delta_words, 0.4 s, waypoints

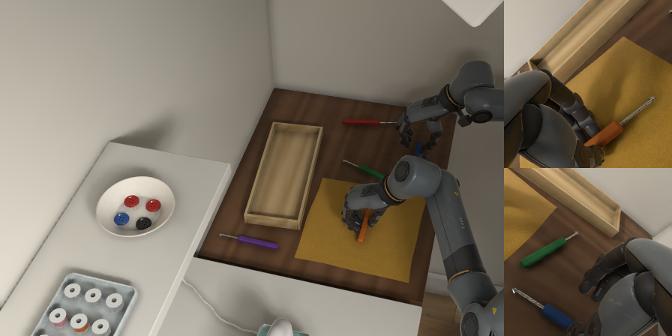R 305 1208 1236, 0 100 -1, -94 0 35, 34, tips 17 22 124, 26 72 124, 6 72 124, -15 72 121. L 157 1254 1045, 1 100 0, 93 -1 -38, 8, tips 16 -32 123, 24 -57 124, 6 -56 124, -13 -55 121. Base. Camera 1275, -5 71 70, 100 8 0

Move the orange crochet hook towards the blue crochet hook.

R right 0 open 1t500500500i500500500m500500500r500500500 L right 0 tipaway 0 open 4t500502500i500497500m500497500r500497500 B500500500
